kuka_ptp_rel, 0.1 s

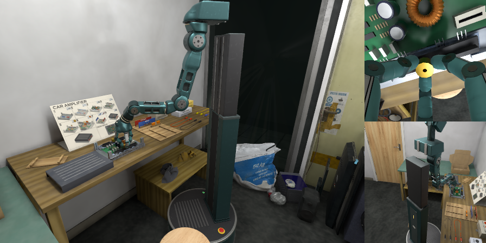R joints -4 9 87 -13 -57 -160, 500 5 891, 1 -1 -100, -97 23 -1, 19, tips 0 -18 151, 15 9 152, -16 9 152. Torso joints 827. Base. Camera 389 1072 1422, -20 -91 -35, -98 22 0

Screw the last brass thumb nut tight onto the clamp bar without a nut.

PTP_REL {A1 -0.49, A2 0.17, A3 -0.20, A4 -2.13, A5 -0.67, A6 3.43}
GRIP(4.4)
